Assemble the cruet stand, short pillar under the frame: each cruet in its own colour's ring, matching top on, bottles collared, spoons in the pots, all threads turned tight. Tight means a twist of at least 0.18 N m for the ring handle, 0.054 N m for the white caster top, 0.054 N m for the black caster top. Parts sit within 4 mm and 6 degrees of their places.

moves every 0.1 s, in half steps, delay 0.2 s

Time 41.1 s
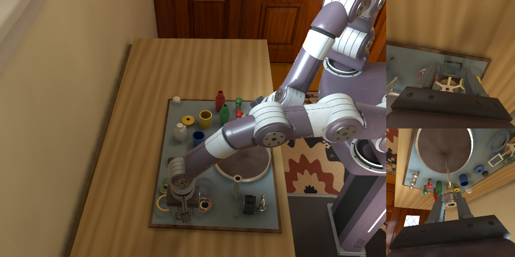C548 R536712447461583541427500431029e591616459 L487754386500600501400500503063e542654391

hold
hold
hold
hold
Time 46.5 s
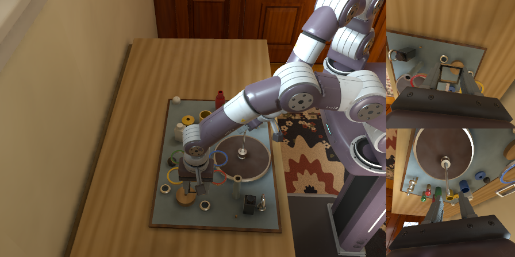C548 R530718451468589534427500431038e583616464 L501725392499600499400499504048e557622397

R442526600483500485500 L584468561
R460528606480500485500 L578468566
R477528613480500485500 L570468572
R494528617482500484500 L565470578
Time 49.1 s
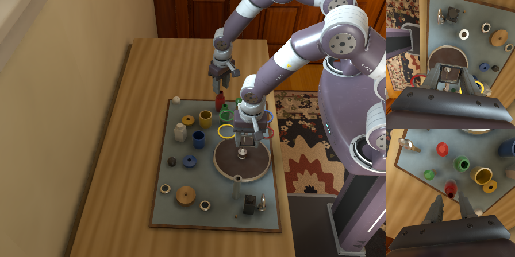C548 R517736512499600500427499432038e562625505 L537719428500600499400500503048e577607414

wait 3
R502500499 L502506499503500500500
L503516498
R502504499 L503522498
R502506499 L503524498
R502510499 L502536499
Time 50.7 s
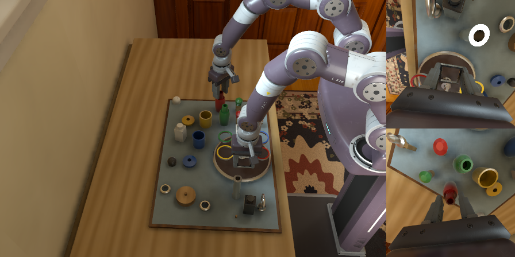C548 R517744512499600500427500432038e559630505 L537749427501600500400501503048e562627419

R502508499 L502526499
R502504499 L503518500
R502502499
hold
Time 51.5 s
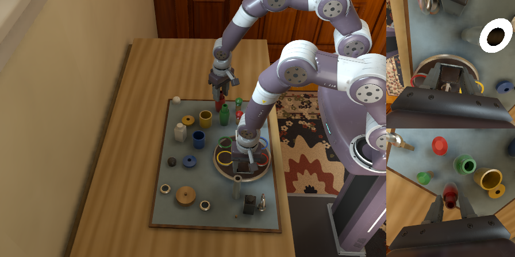C548 R517746512499600500427499432038e558632505 L537755427500600500400500503048e560632420

hold
hold
hold
hold
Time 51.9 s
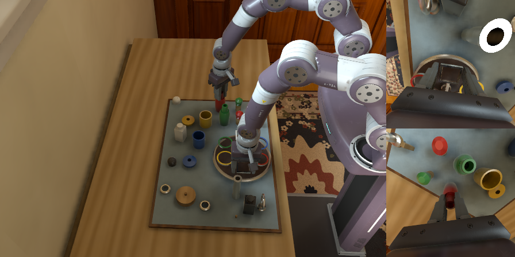C548 R517746512499600500427500432022e558632505 L537755427500600500400500503058e560632420

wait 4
R502488499 L502494499
R503474498 L502488499
R506450495 L503478498
R516428488500496500500 L506474498
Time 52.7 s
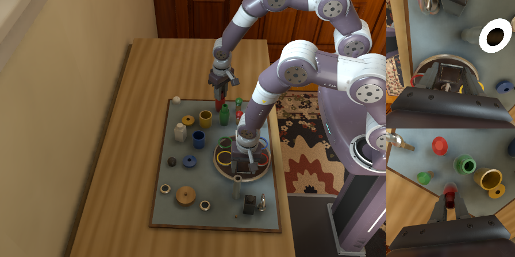C548 R517745512499600500427499432022e559630505 L537754427500600500400500503058e560631420

R535416470500492500500 L512476493500492500500
R558422451500488500500 L522480485500480500500
R578444435502484499500 L536482474500466500500
R590468423500480497500 L549482466500454500493
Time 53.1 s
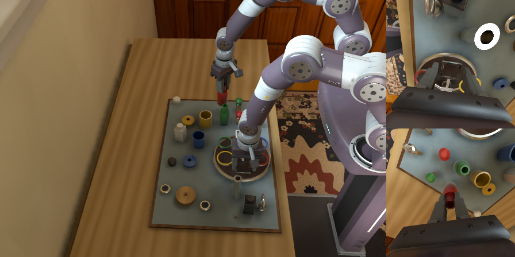C548 R522730507499600500430499429022e568617501 L538750427500600500400500499058e563627418

R591486415499478498500 L558482457499442498500
R587494410499478498500 L558484451499434498500
R574498400499478498500 L543484448500432500500
R559498391499478498500 L523484446500432500500
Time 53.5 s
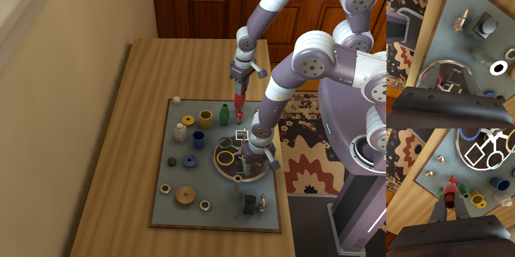C548 R540725491498600501441499420022e580608491 L548746419500600500407500463051e567621413

R540498384499478498500 L501482443499430498500
R525500380498478497500 L479480442499432498500
R511500376496478498500 L462480443500434500500
R502502378497478500500 L451484445500436500500
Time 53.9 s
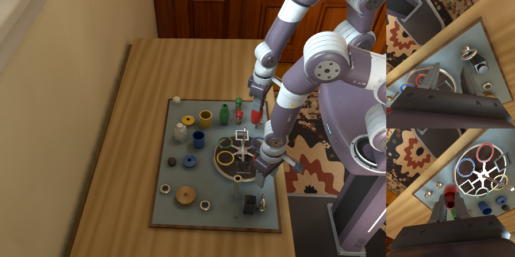C548 R551724468499600501454500411022e585608479 L552743408501600500437500422051e569618404

R498506389498480501500 L451490452500444500500
R498510404497484500500 L462498462498456501500
R500514436497490500500 L477506477498474501500
R503516465497492500500 L490508490498488501500
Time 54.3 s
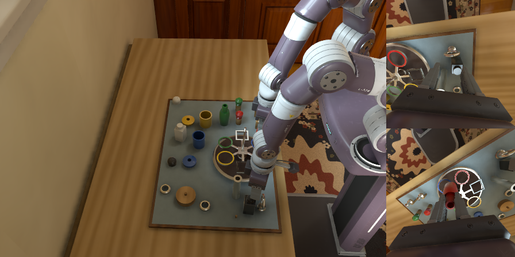C548 R551726444499600501467500405022e584612466 L542740397501600501476501403051e567618397

R502512486 L497506500
R502508496
L501498502500500500500
hold
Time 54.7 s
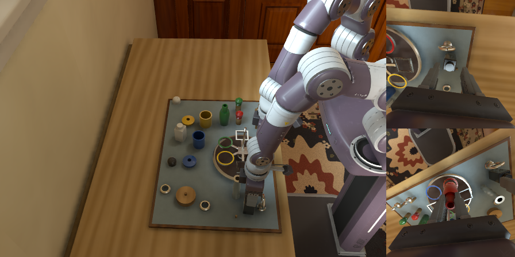C548 R551729437500600499472499404022e583615463 L540742394501600500485500401051e565620396

hold
hold
hold
hold
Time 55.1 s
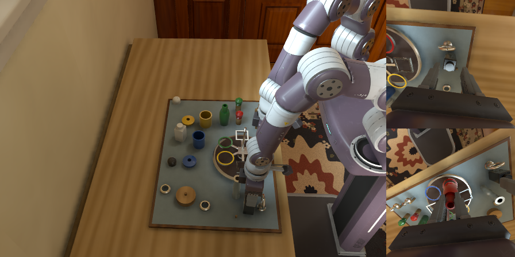C548 R551729437500600499472499404022e582615463 L540742394501600500485500401051e565620396

R502498503
L501498504
R502498503
hold
R502498503
hold
R501498502
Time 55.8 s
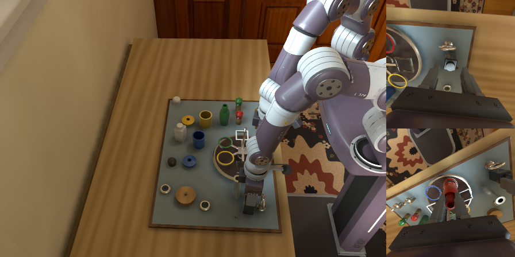C548 R551729437500600499472499404022e582615463 L540742394501600500485500401051e565620396

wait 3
R503508500 L501502502
R503518500 L501508502
R503522500 L501518502500498500500
R501520502 L502526503
R501526502 L502530503
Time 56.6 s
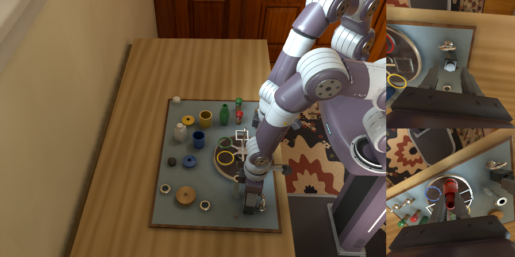C548 R551732437500600499472499404022e581617462 L540743395501600500485500401051e564622396

R501532502 L504532502
R501532502 L503532500498498501500
R503528500 L501528502
R503518500 L501520502
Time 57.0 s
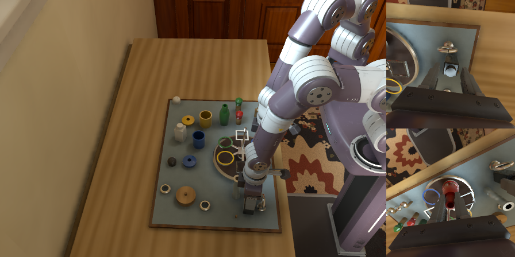C548 R551738437500600499472499404022e578622459 L540750395501600500486500401051e560627396

L503510500
L503504500
R501498502
hold
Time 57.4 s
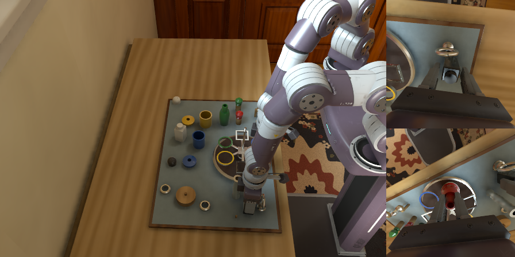C548 R551742437500600499472499404022e577624459 L540754395501600500486500401051e559630396

R501498502500500500510 L501498502500500500470
hold
hold
hold
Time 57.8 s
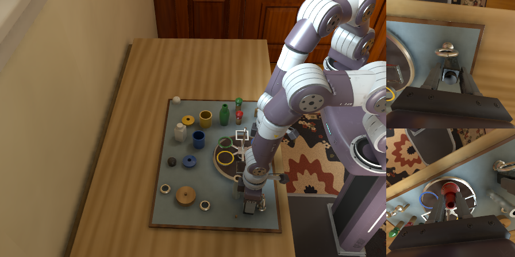C548 R551742437500600499472499404032e577624459 L540755395501600500486500401036e559630396

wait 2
R501492502 L501488502
R501482502 L501476502
R503466500 L502460503
R502452503 L504446505
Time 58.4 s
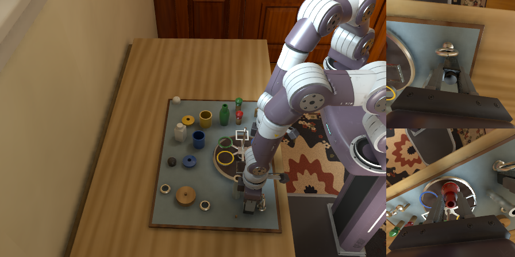C548 R551740437500600499472499404032e578622459 L540753395501600500486500401035e560628396

R499448518500498500500 L507434509
R497450541500496500500 L509428518
R489466573500492500500 L514436530500498500500
R483484598500488500505 L521450542500496500500
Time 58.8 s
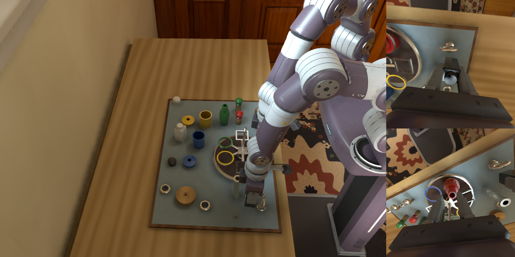C548 R551730441499600499473499404032e581615464 L541740396500600500487500401035e567618398

R476498614503486500500 L525470557500494497500
R470506616503486500500 L524488568502494499500
R458510611503486500500 L511496578500494500500
R444510603503486500500 L498498584500494500500
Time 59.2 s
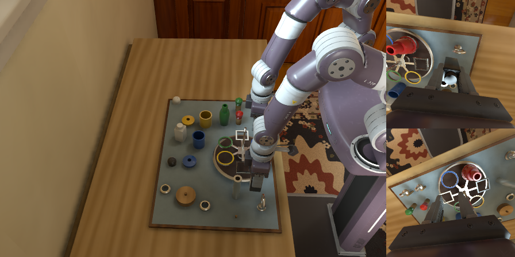C548 R545729463500600499482499402037e579612477 L545733407501600499490499400035e573612405

R432510595503488500500 L480500580502494499500
R426512590501488502500 L466502573503494500500
R427516579501488502500 L467508557503494500500
R439518564501490502500 L474514541501496502500
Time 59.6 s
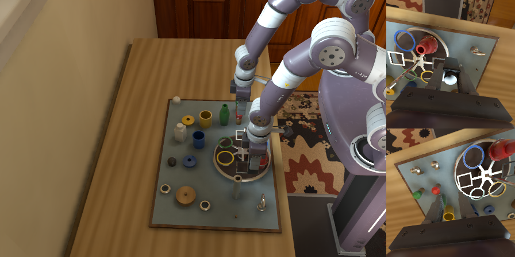C548 R531731483500600499491499400037e570616488 L541733423501600499495499400035e571614415

R461520541502492503500 L486516524
R481520521 L496514511
R493512508 L500510503
L502506499
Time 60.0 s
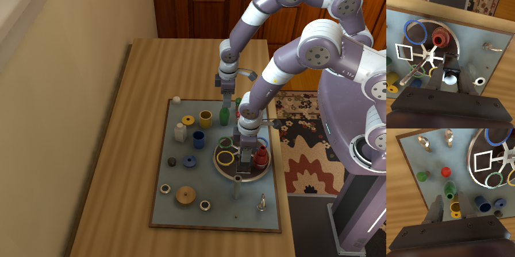C548 R522735493499600499497499400037e564622493 L537737430501600499496499400035e568618418

L502502499
hold
L502498499
hold
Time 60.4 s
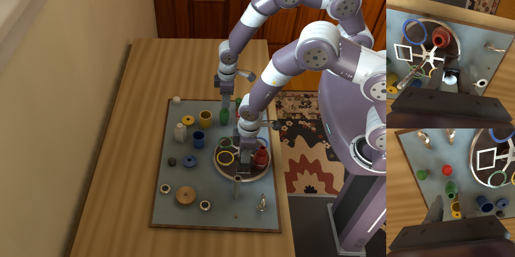C548 R521736493499600500497500400037e563623494 L537738430500600499496499400035e568619419

hold
R502498499
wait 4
R500498497 L502498499
L502498496
hold
L502498499
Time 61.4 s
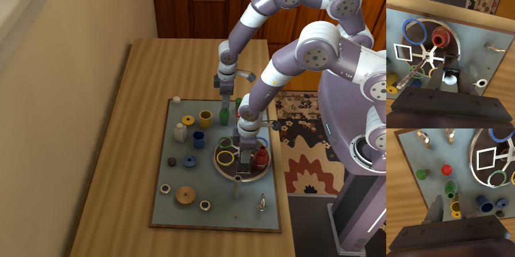C548 R521736493499600500497500400037e563623493 L537738429500600499496499400035e568619418

hold
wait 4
R502500499 L503508500
R502506499 L503518500497500500500
R503514500 L503522500
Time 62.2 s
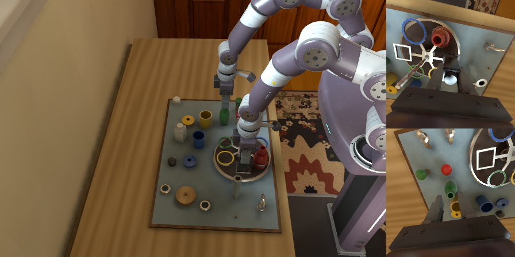C548 R521736493499600500497500400037e563623493 L537738429500600499496499400035e567620419

R501518502 L502522499
R501524502 L502526499
R502528499 L503532498
R503526498502500499500 L502532499
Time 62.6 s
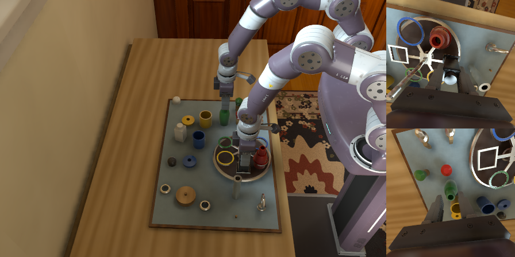C548 R521739493499600500497500400037e561626494 L537743429501600498496498400035e565624420

R503522500 L503530500
R502514499 L503518500
R502508499
L502500499
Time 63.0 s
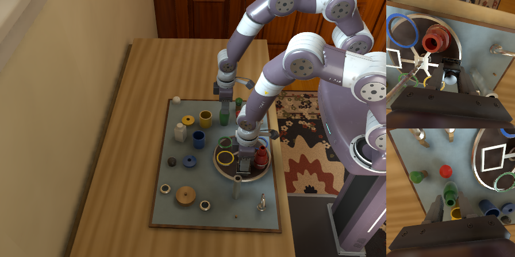C548 R521745493500600501497501400037e559630493 L537750429501600498496498400035e562629421

hold
L502498499
R503498500500500500472 L502498499500500500511
hold
